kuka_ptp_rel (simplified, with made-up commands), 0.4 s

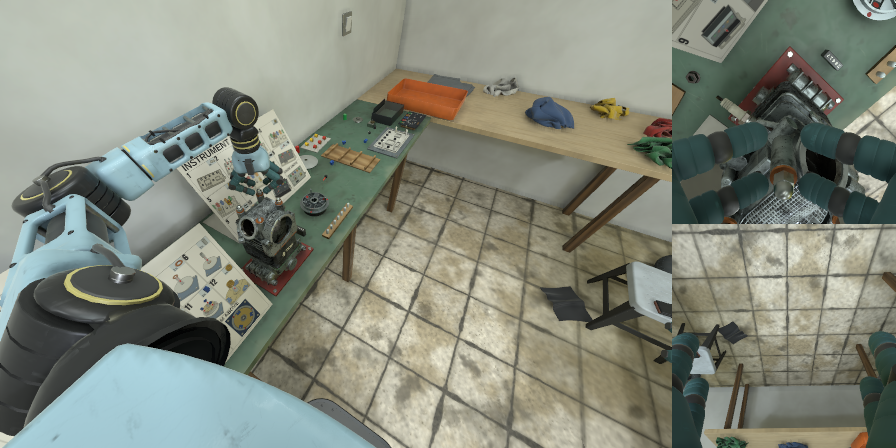R joints -13 91 31 128 90 -87 -51, 419 -340 1138, 34 0 -94, 0 100 0, 112, tips 19 -66 131, 19 66 131, -19 66 131, -19 -66 131. L joints 40 76 -33 92 79 -98 142, 444 477 1021, 0 0 -100, 67 -74 0, 18, tips 19 17 109, 19 -17 109, -19 -17 109, -19 17 109. Torso joints 768. Base. Head 31 49. Camera 119 41 1466, 56 34 -75, 52 -85 0

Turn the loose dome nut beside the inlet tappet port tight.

L: GRIP(7.8)
L: SET_thumb({thumb_x 0.0, thumb_y -4.7, thumb_z -0.2})
L: SET_index({index_x 0.0, index_y 4.8, index_z -0.2})
L: SET_middle({middle_x 0.0, middle_y 4.4, middle_z -0.1})
L: SET_ring({ring_x 0.0, ring_y -5.5, ring_z -0.1})
